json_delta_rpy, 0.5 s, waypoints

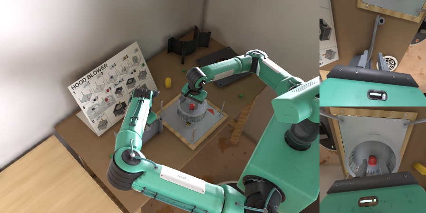R 502 -189 97, 0 1 -100, 100 2 0, 35. L 607 65 154, -1 -1 -100, -98 19 1, 30. Base. Camera 171 607 1277, 32 -48 -81, -84 -55 0

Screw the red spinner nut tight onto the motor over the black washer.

{"right": {"position": {"x": -0.1, "y": 0.8, "z": -0.5}, "rotation": {"roll": -0.3, "pitch": -0.1, "yaw": 33.7}}, "left": {"position": {"x": -0.2, "y": 0.0, "z": 0.0}, "rotation": {"roll": 0.0, "pitch": 0.1, "yaw": 0.0}}}
